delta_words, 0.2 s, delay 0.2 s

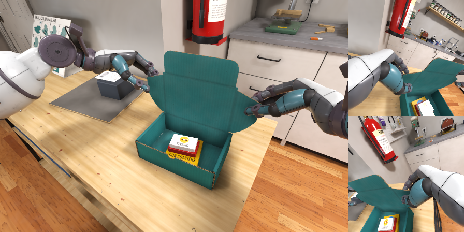R 186 261 359, -68 57 45, 55 -1 84, 14, tips 21 42 153, 30 77 154, 6 76 154. L -84 265 509, 74 58 -34, -42 0 -91, 34, tips 22 -29 153, 30 -83 155, 6 -83 154. Base. Camera 441, -2 62 79, 100 3 0

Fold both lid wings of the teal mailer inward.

R right 0 open 1t500499500i500498500m500500500 L right 0 close 17t501488498i500511499m500508499 B500500500
